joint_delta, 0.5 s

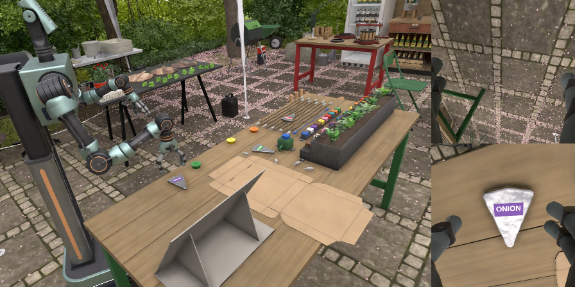R joints 11 15 104 16 -114 -7, 458 -306 87, 0 0 -100, 98 19 0, 94, tips 0 -56 146, 12 55 147, -12 55 147. L joints -5 38 127 43 -93 -42, 432 300 148, 31 -14 -94, -36 90 -26, 126, tips 0 75 145, 12 -74 147, -12 -74 147. Torso joints 748. Base. Camera 261 -1477 832, 30 82 -48, 92 -38 -8

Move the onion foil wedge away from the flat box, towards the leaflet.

R502518414509582477486t500507500i500492500m500492500 L500501500501501500500 B500500500
